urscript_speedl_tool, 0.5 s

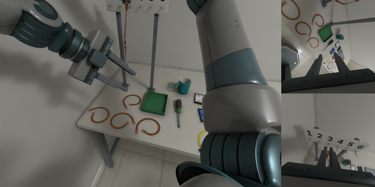R -61 40 671, 18 68 71, 98 -8 -17, 12. L -44 241 354, 58 74 34, 43 -64 64, 50. Camera 571, 0 65 76, 100 0 0

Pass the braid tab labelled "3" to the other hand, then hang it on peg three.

speedl(in_tool([0.002, -0.001, 0.002, -0.02, -0.01, 0.02]), a=5) # right
rq_move(254) # right
speedl(in_tool([0.001, 0.000, 0.000, 0.00, 0.00, 0.00]), a=5) # left
rq_move(156) # left
